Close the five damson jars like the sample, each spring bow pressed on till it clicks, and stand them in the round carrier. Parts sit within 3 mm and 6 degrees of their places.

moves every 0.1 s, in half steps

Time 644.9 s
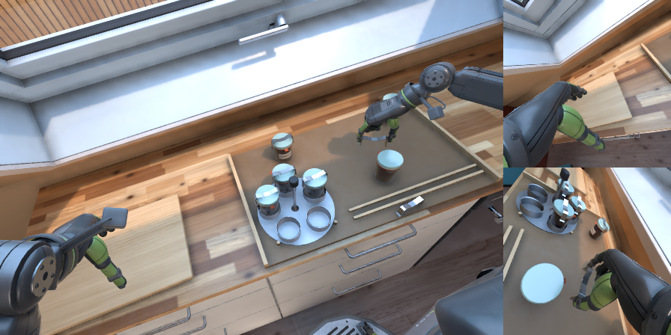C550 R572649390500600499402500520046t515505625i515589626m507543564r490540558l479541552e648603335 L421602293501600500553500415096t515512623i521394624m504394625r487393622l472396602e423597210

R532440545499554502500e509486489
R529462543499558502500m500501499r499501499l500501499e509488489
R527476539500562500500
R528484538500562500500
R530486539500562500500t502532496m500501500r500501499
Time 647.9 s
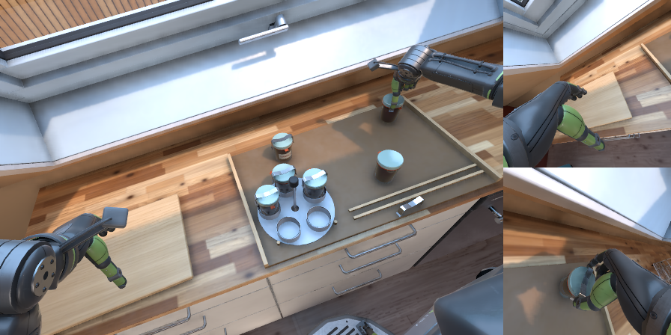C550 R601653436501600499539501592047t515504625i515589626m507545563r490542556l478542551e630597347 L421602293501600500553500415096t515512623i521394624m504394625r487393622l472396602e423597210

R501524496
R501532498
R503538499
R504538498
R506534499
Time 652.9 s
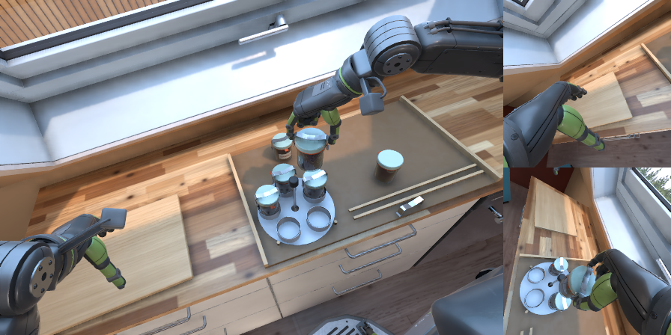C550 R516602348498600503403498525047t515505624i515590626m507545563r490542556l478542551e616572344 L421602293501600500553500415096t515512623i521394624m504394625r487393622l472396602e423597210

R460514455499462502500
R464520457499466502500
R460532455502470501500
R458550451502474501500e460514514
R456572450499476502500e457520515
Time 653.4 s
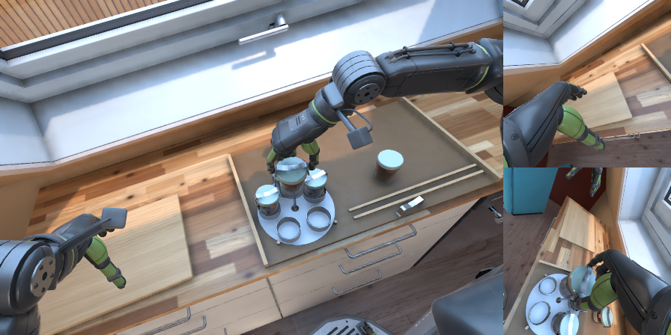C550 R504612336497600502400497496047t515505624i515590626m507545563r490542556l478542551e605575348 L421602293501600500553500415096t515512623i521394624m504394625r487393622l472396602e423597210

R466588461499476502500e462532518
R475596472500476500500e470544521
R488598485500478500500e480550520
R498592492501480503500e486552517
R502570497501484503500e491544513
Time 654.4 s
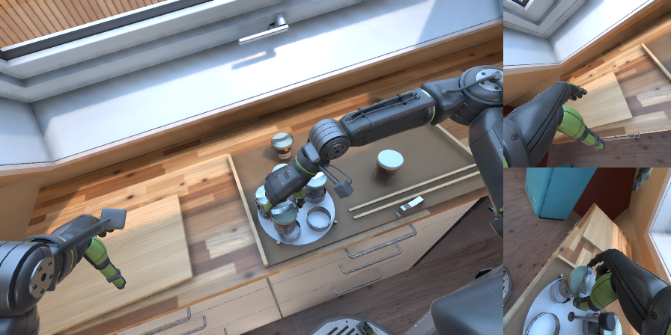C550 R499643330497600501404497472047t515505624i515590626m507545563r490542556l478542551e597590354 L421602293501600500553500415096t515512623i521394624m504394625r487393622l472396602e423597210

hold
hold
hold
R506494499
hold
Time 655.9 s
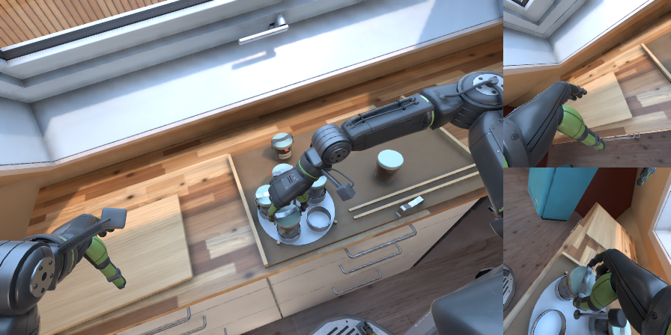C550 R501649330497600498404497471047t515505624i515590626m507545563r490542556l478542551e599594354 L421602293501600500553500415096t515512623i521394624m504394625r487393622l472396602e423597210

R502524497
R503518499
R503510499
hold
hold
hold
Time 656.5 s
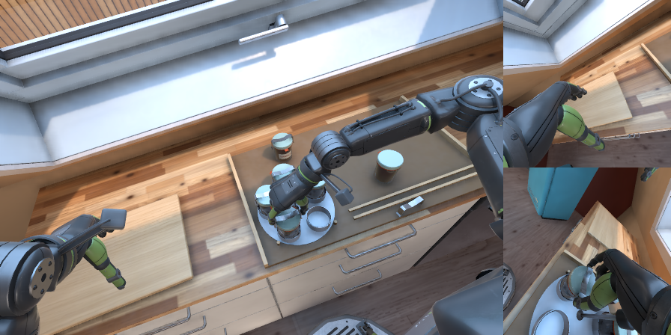C550 R501652330497600498404497471047t515505624i515590626m507545563r490542556l478542551e598596355 L421602293501600500553500415096t515512623i521394624m504394625r487393622l472396602e423597210

R503504499t501524498i502475498
Rt500508500i500492500
R506506499t500499500i500501500
Rt500497500i500503500
R504504501t500495500i500504500
Rt500487499i500510499m500499505r500500503l501498502
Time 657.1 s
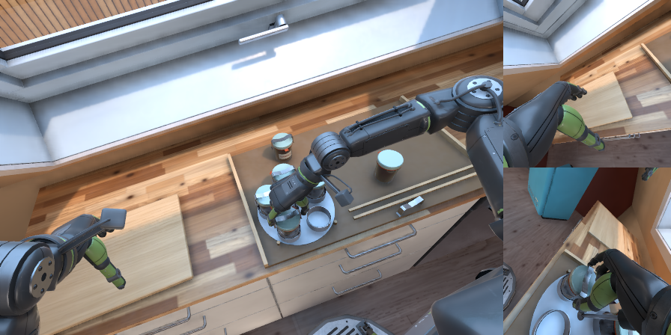C550 R501653330497600498404497471053t515502624i515594625m507545563r490542556l478542551e598596355 L421602293501600500553500415096t515512623i521394624m504394625r487393622l472396602e423597210

Rt500490500i500510499m500499506r500499504l501497503
Rt500494500i500505500m500500506r500498507l501498504
Rm500500506l500499503
Rm500500505r500499505l500501504
Rm500499504r500500502
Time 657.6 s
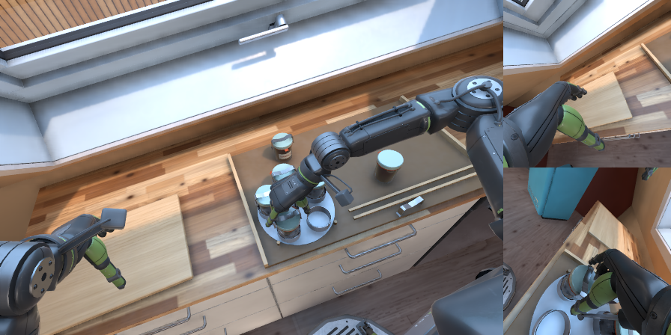C550 R501653330497600498404497471065t515492624i515601625m507544572r490540564l479539556e598596355 L421602293501600500553500415096t515512623i521394624m504394625r487393622l472396602e423597210

Rr500500502l500500503
hold
Rr500500501
R504492498
R506474499
R512452500e511476495
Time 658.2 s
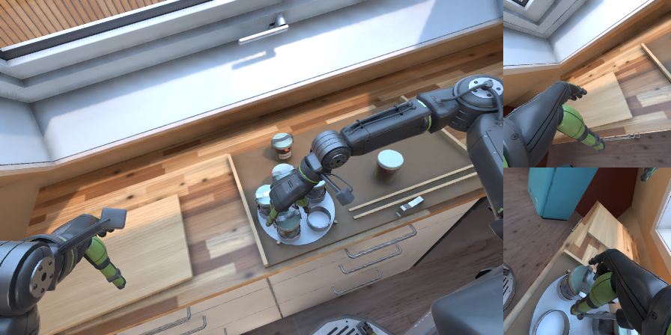C550 R501651330497600498404497471064t515493624i515601625m507543574r490540566l478539559e599595355 L421602293501600500553500415096t515512623i521394624m504394625r487393622l472396602e423597210

R532438502
R556432506498498499500
R582442511499496497500
R599458513501496498500
R605474514501496498500e596508474
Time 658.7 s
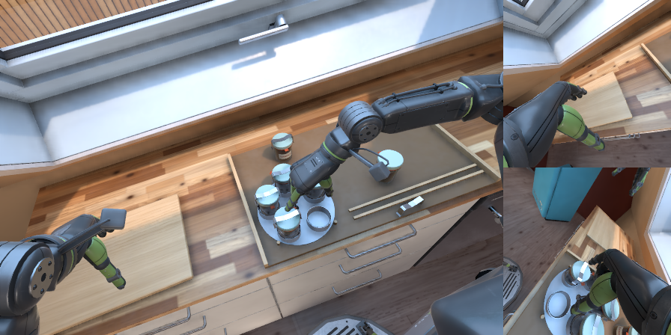C550 R517636332498600499405497469064t515493624i515601625m507543574r490540566l478539559e615592351 L421602293501600500553500415096t515512623i521394624m504394625r487393622l472396602e423597210

R605484514499494497500e595514469
R607492513499494497500e594524463
R608496514499494497500e593530456
R610498515e592532448
R610502515499496497500
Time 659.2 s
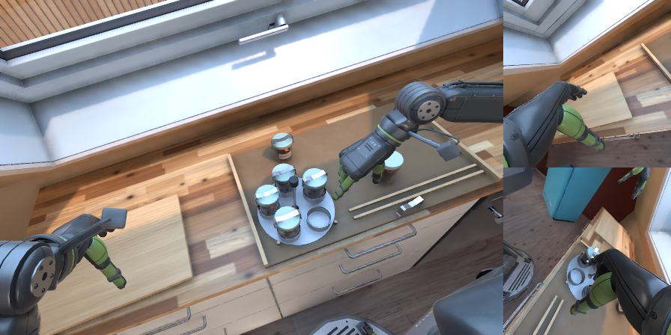C550 R545634336499600499406498465064t515493624i515601625m507543574r490540566l478539559e641598340 L421602293501600500553500415096t515512623i521394624m504394625r487393622l472396602e423597210

R608506514501496496500
R608512514501494496500
R605520514499494497500
R602532512499494497500
R593550511
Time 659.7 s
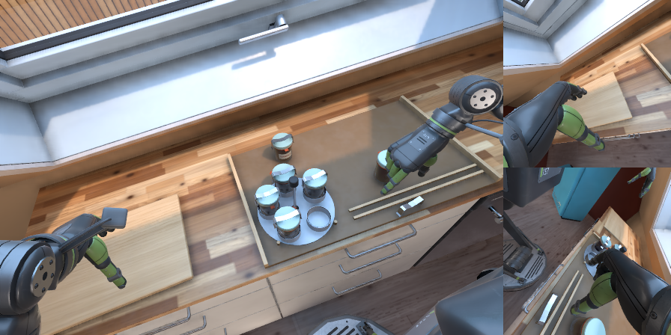C550 R574639339500600499408500460064t515493624i515601625m507543574r490540566l478539559e660608322 L421602293501600500553500415096t515512623i521394624m504394625r487393622l472396602e423597210

R580566510502496497500
R558580507
R536584504501498498500e514512468
R516570501499498497500e506510487
R504548501
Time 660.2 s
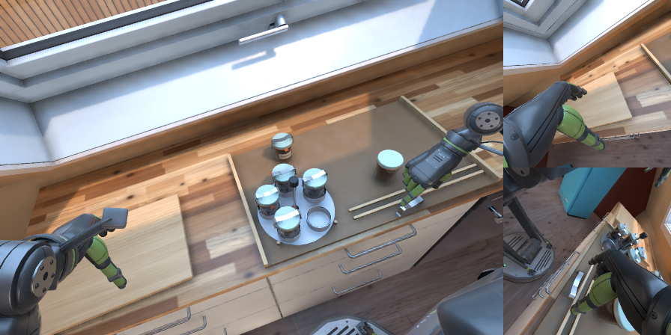C550 R587658341501600499409501458064t515493624i515601625m507543574r490540566l478539559e666612310 L421602293501600500553500415096t515512623i521394624m504394625r487393622l472396602e423597210

R501524498
R501506498
hold
hold
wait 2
R497498498
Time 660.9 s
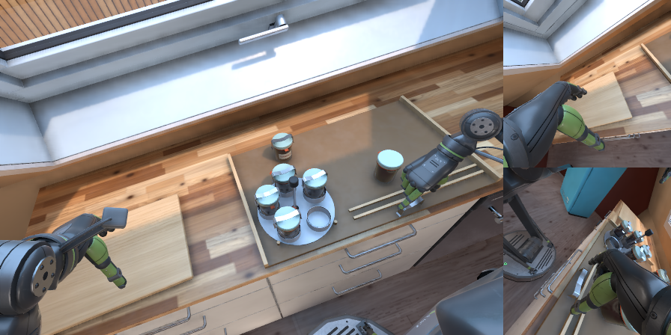C550 R587661341502600499409501458064t515493624i515601625m507543574r490540566l478539559e666612311 L421602293501600500553500415096t515512623i521394624m504394625r487393622l472396602e423597210

hold
hold
hold
R498512499501500503500
R497522498501498503500
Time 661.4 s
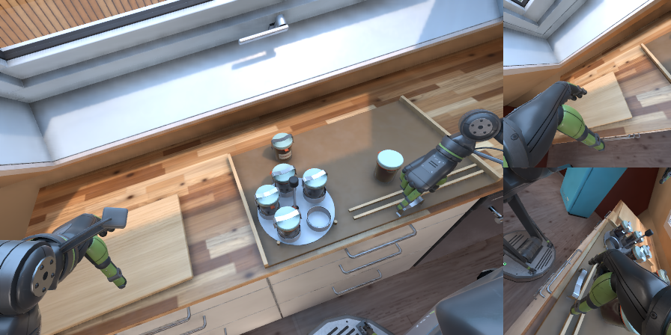C550 R586663341501600499409501458064t515493624i515601625m507543574r490540566l478539559e666612311 L421602293501600500553500415096t515512623i521394624m504394625r487393622l472396602e423597210

R497522498
R498520499
R500518500502500501500
R499514497
R499508497
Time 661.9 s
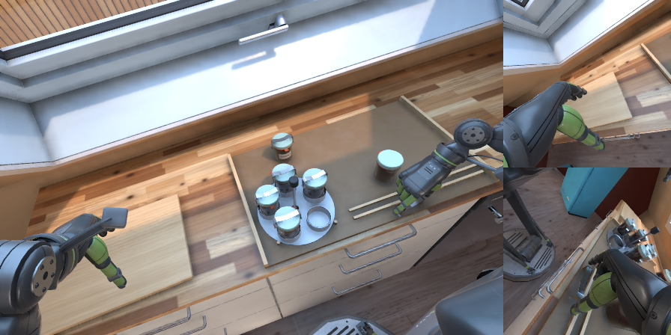C550 R586668341500600500410500457064t515493624i515601625m507543574r490540566l478539559e666612311 L421602293501600500553500415096t515512623i521394624m504394625r487393622l472396602e423597210

R501502498
hold
hold
Rt500506500i500495500
Rt500512500i500489500
Rt500512500i500489500
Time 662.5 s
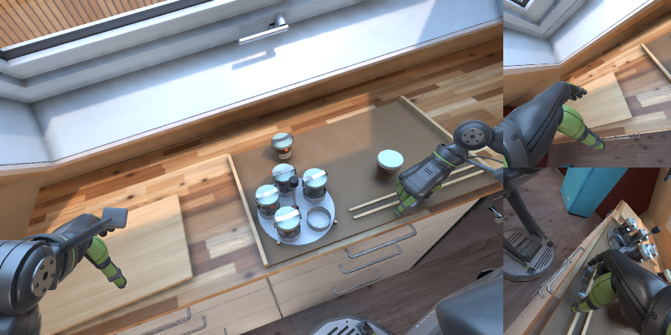C550 R586669341500600500410500457056t515498625i515595626m507543574r490540566l478539559e666612311 L421602293501600500553500415096t515512623i521394624m504394625r487393622l472396602e423597210

Rt500507500
Rt500508501i500492501
Rt501520500i501480500m500500497r500500497l501500498
Rt502532497i503468497
Rt502532497m500500497r500500497l501501497
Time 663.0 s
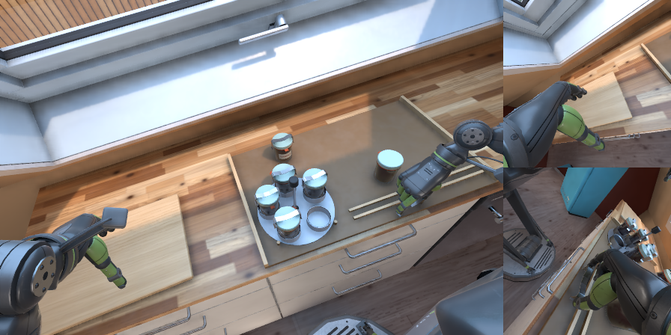C550 R586669341500600500410500457047t515504625i515590626m507543572r490540564l479539558e666612311 L421602293501600500553500415096t515512623i521394624m504394625r487393622l472396602e423597210

R501496498t502533496i503467496m500500497r500500497
R501490498m500500497r500500497l500500498
R499478497m500500497r500500497l500500498
R499462497m500500497r500500497l500500498
R498444499
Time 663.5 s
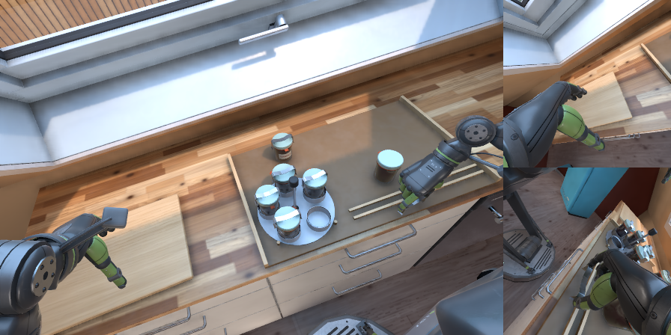C550 R586664341500600500410500457046t515505625i516589626m507543567r490540560l479540554e666612311 L421602293501600500553500415096t515512623i521394624m504394625r487393622l472396602e423597210

R500420500m500500497r500501497l500501498
R498404503
R493410522499498502500
R486428543m500501498r499501499l500501498
R480456571498498499500
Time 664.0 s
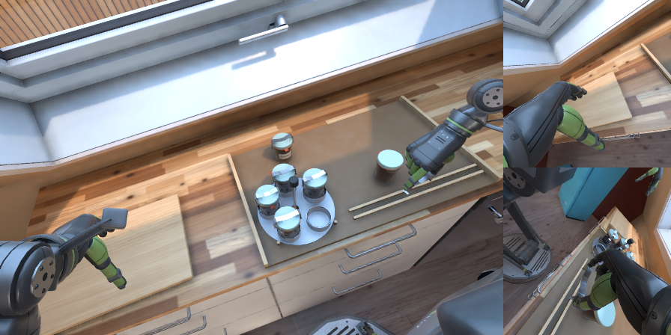C550 R584643346499600500410499456047t515505625i516589626m507544564r490541557l478541552e663610317 L421602293501600500553500415096t515512623i521394624m504394625r487393622l472396602e423597210

R475480589499496497500
R472496597500496500500m500501499r500502499
R473506588502496501500e448480557
R483516563e463484538
R492520533
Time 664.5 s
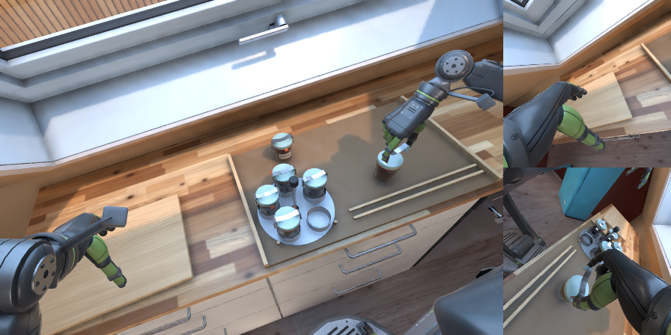C550 R578642369500600499411499453047t515505625i516589626m507545562r490543556l478542551e651605333 L421602294501600500553500415096t515512623i521394624m504394625r487393622l472396602e423597210

R497514512
hold
hold
R501498498
R501500498
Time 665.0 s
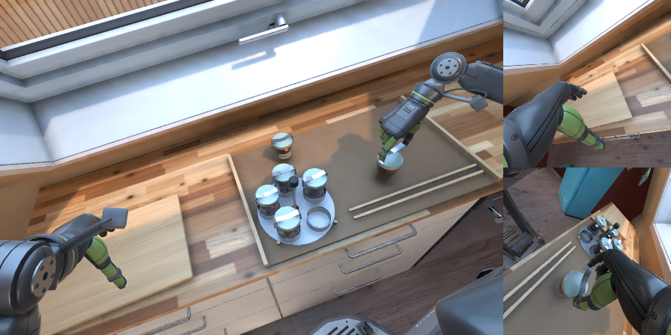C550 R577644371500600500411500454047t515505625i516589626m507545562r490543556l478542551e650604334 L421602293501600500553500415096t515512623i521394624m504394625r487393622l472396602e423597210

R502506497503500502500
R503514495507500504500
R503522495
R502526497
R501526498
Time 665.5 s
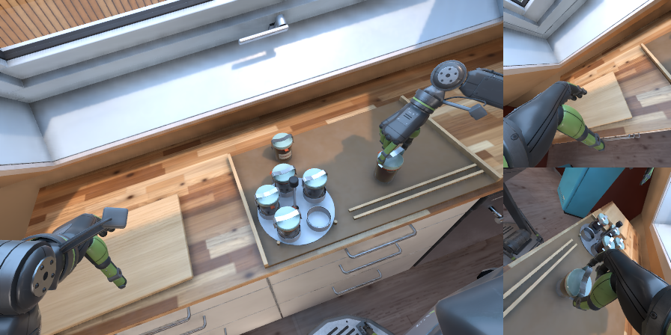C550 R578649370498600502411499454047t515505625i516589626m507545562r490543556l478542551e651606332 L421602293501600500553500415096t515512623i521394624m504394625r487393622l472396602e423597210

R501526498
R501522498
R501520498
R502524497t504532496
R503530499
